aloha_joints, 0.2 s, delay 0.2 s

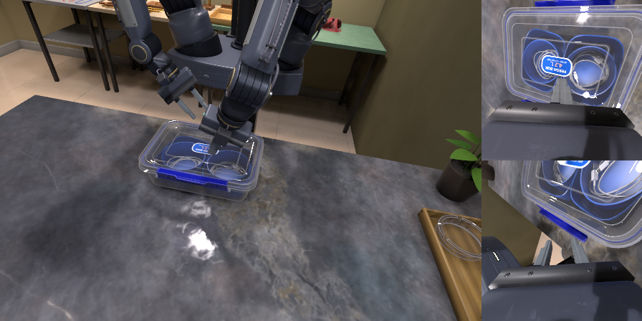R joints -3 49 -14 133 85 30 60, 294 -70 111, -4 63 -77, 46 -68 -58, 38. L joints -22 59 -19 91 27 43 -6, 471 26 119, -16 -35 -93, -7 94 -34, 0. Torso joints 579. Base. Camera 982 162 560, -74 -9 -67, -19 98 8
[-0.386, 1.034, -0.323, 1.586, 0.466, 0.758, -0.111, 0.00, -0.059, 0.863, -0.248, 2.328, 1.488, 0.519, 1.052, 0.35, 0.579, 0.000, 0.000, 0.000]

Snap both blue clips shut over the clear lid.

[-0.365, 1.071, -0.309, 1.578, 0.473, 0.728, -0.129, 0.00, 0.212, 0.940, -0.265, 2.374, 1.621, 0.727, 0.957, 0.34, 0.579, 0.000, 0.000, 0.000]
